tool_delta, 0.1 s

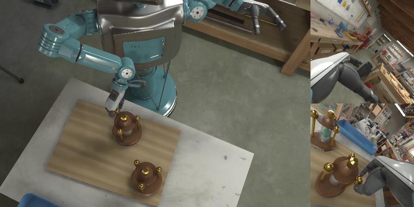R -158 1267 545, 0 100 1, -60 0 -80, 18, tips 15 24 124, 15 69 126, 7 45 66. L 410 937 720, 37 15 -92, -89 -23 -40, 96, tips 15 12 123, 21 -106 124, 4 -106 125. Camera 1437, 0 91 42, 100 0 0

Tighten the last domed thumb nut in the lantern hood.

R501500500500500445498t500500500i500500500m500499505 L500500500500500500500
